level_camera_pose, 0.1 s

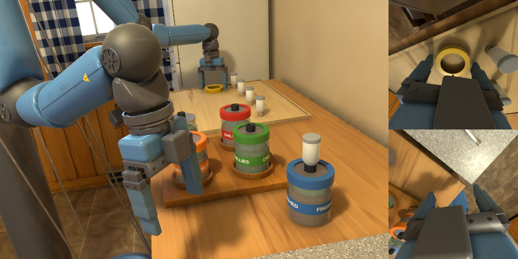R -60 285 393, 12 99 -8, -57 0 -82, 94. L 46 380 1343, 0 100 0, 92 0 -40, 94. Base. Camera 410, -4 39 92, 99 10 0
R485571348512599492443500418094 L512595586500600500592500460094 B500500500

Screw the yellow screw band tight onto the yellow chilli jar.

L512597586500600500592500460072
